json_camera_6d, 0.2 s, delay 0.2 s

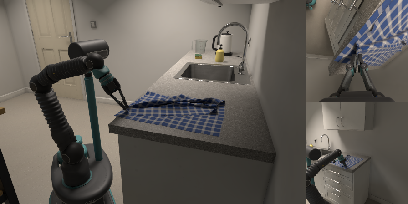R -128 19 957, 54 82 18, 81 -56 16, 2. Camera 1333, -1 -92 -39
{"arm": {"position": [-0.128, 0.019, 0.957], "rotation": [-0.231, -0.056, 0.971, 0.809, -0.565, 0.160], "gripper": 0.002}}

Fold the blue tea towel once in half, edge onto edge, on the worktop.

{"arm": {"position": [-0.128, 0.019, 0.957], "rotation": [-0.231, -0.057, 0.971, 0.810, -0.565, 0.160], "gripper": 0.035}}
